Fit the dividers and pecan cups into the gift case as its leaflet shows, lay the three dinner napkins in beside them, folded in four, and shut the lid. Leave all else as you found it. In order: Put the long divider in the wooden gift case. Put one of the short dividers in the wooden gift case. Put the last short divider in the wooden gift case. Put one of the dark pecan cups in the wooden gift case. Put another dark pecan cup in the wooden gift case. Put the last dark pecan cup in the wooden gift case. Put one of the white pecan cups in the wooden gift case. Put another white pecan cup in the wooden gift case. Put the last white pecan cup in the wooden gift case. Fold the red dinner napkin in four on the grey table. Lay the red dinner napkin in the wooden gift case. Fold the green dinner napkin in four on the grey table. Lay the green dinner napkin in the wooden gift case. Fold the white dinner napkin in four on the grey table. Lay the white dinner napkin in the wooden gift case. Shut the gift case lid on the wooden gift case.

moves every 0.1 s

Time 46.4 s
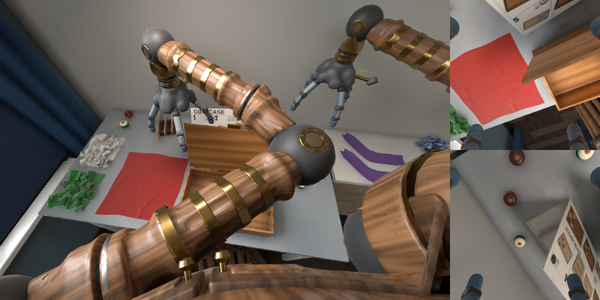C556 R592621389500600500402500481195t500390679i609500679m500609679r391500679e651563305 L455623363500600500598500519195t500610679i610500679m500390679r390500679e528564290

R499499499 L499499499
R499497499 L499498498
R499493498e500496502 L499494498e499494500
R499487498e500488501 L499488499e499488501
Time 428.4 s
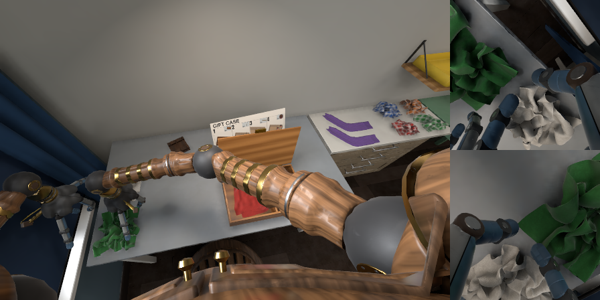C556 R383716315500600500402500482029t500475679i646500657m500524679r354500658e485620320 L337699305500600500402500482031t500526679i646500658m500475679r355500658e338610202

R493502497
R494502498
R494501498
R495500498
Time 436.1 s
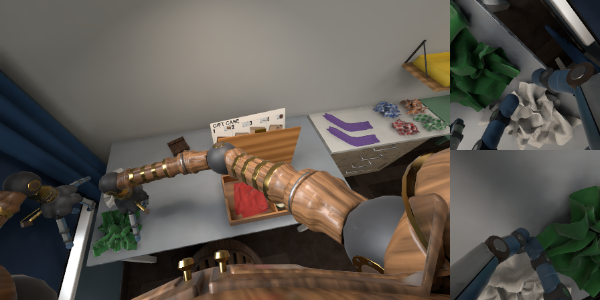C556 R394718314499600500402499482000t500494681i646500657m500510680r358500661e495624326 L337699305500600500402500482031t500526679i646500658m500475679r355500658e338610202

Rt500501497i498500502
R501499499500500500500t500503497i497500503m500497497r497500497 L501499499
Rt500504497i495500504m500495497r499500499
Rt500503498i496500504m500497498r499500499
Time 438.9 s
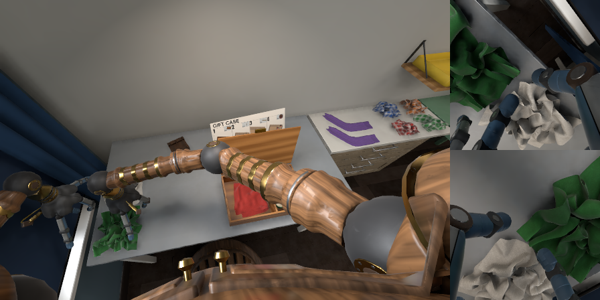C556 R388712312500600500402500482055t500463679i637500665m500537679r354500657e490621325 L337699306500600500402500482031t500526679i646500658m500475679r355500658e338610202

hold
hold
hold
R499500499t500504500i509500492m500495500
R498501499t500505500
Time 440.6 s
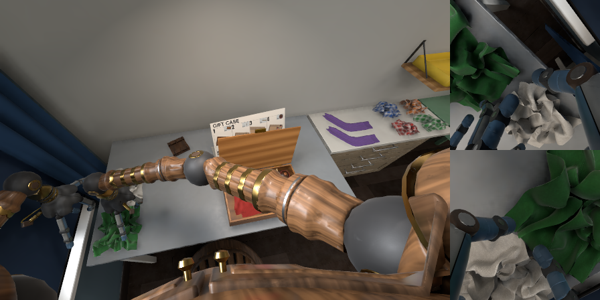C556 R377721315498600499402498482039t500470679i645500658m500529679r355500658e478619314 L337699306500600500402500482031t500526679i646500658m500475679r355500658e338610202

R499511498r499500499
R500512499
R501511499
R501509499
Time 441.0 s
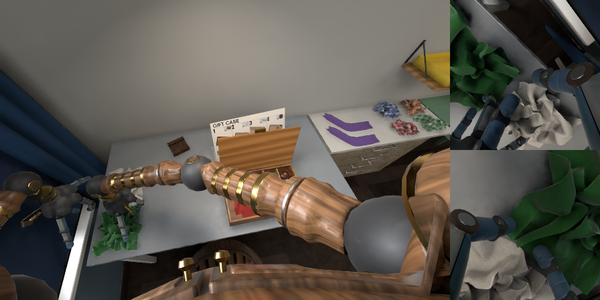C556 R377726315498600499402498482039t500470679i646500657m500529679r354500657e476620310 L337699306500600500402500482031t500526679i646500658m500475679r355500658e338610203

R501506499
R500503499
hold
Rt500499501m499501500
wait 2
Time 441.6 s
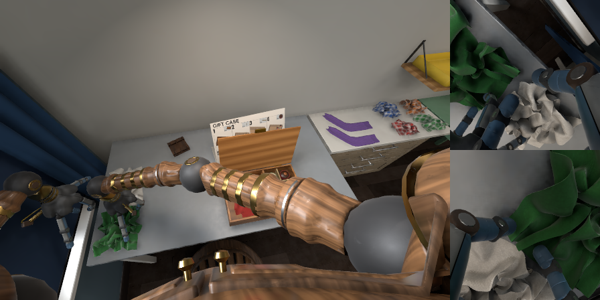C556 R377727315499600500402499482038t500471678i646500657m500529678r354500657e475620309 L337699306500600500402500482031t500526679i646500658m500475679r355500658e338610203

Rt500501501m500497500
Rt500503501m500496500
Rt500503501
Rt500503501m500496500
Rt500503501m500496500
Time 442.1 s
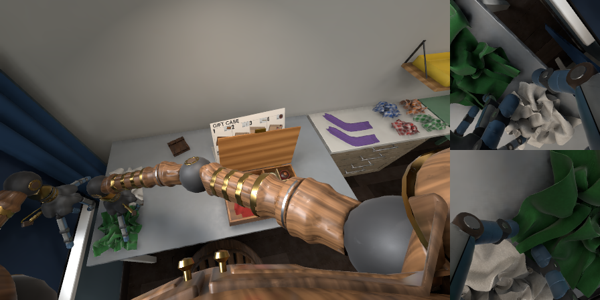C556 R376727315499600500402499482029t500477678i646500657m500525678r354500657e475620309 L337699306500600500402500482031t500526679i646500658m500475679r355500658e338610203

Rt500503501m500496500
Rt500503501m500496500
Rt500503501m500496500
Rt500503501m500496500
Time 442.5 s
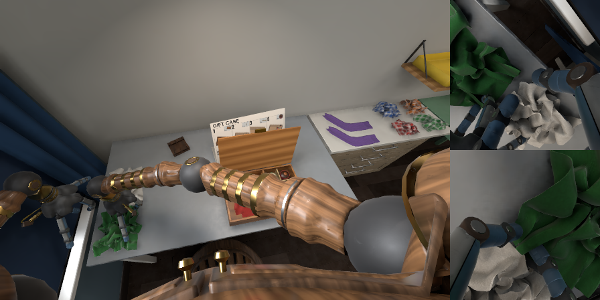C556 R376727315498600500402498482017t500483678i646500657m500520678r354500657e475620309 L337699306500600500402500482031t500526679i646500658m500475679r355500658e338610203

Rt500503501m500496500
Rt500503501m500496501
Rt500503501m500496501
Rt500503501m500496500
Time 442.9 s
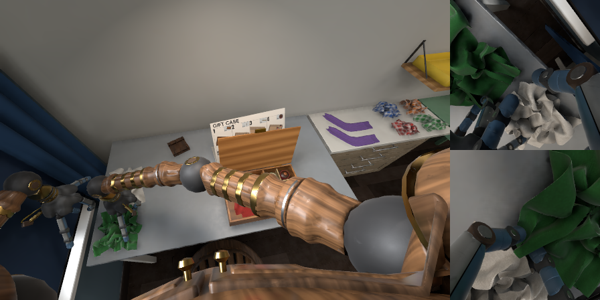C556 R376727315498600500402498482006t500489678i646500657m500514679r354500657e476621309 L337699306500600500402500482031t500526679i646500658m500475679r355500658e338610203

Rt500503501m500496500
Rt500503501m500496501
Rt500499500m500498500
Rt500505497i498500501m500492496r502500502
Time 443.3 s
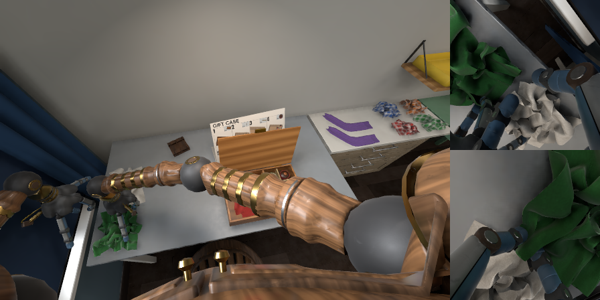C556 R376726315498600500402498482001t500491679i646500657m500512680r354500657e476621310 L337699306500600500402500482031t500526679i646500658m500475679r355500658e338610203

Rt500512493i494500505m500483490r505500505
Rt500517490i492500506m500476485r508500506
Ri492500506r508500507
Ri492500506r508500506
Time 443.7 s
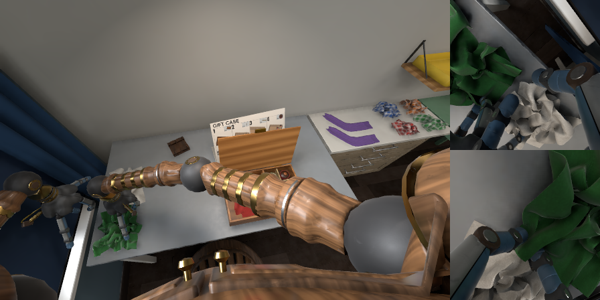C556 R376726315498600500402498482000t500491679i638500664m500511679r361500663e476621310 L337699306500600500402500482031t500526679i646500658m500475679r355500658e338610203

Ri492500505r508500506
Ri492500505r508500506
Ri492500505r508500505
Ri492500504r506500504
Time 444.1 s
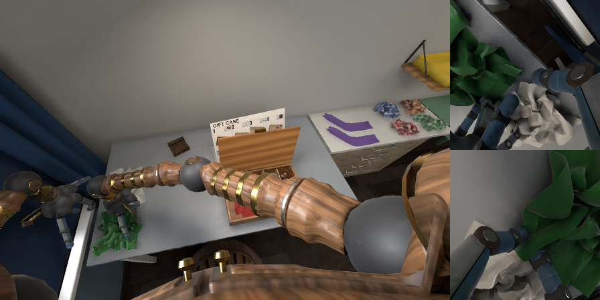C556 R376726315498600500402498482000t500491679i629500670m500511679r370500670e476621310 L337699306500600500402500482031t500526679i646500658m500475679r355500658e338610203

Ri492500504r503500502
Ri494500504r504500502
Ri496500503r502500501
Ri495500503r502500501
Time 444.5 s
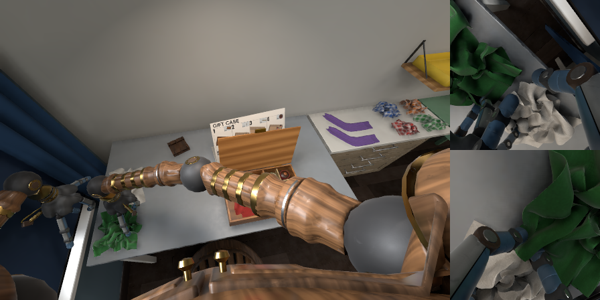C556 R376726315498600500402498482000t500491679i621500674m500511679r375500673e476621310 L337699306500600500402500482031t500526679i646500658m500475679r355500658e338610203

Ri495500503r503500502
Ri496500502
Rr502500501
hold
hold
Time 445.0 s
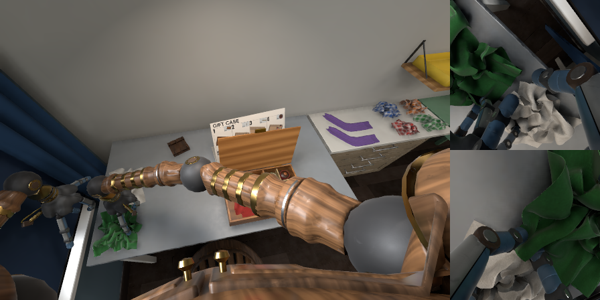C556 R376726315498600500402498482000t500491679i616500677m500511679r377500674e476621310 L337699306500600500402500482031t500526679i646500658m500475679r355500658e338610203

R502502499r502500501
R502501499
R502498498
R502495498r502500501e498496503
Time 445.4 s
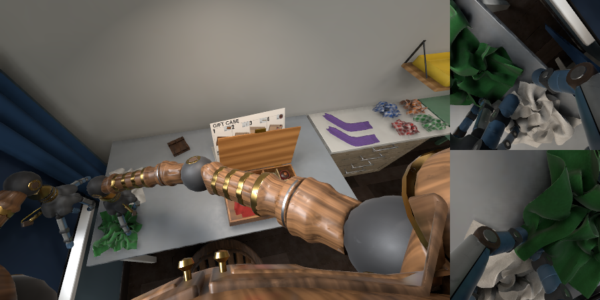C556 R377726315498600500402498482000t500491679i616500677m500511679r378500675e476621310 L337699306500600500402500482031t500526679i646500658m500475679r355500658e338610203

R501492499t500517490
R500489500500500499500
R500489499r502500500
R501489499
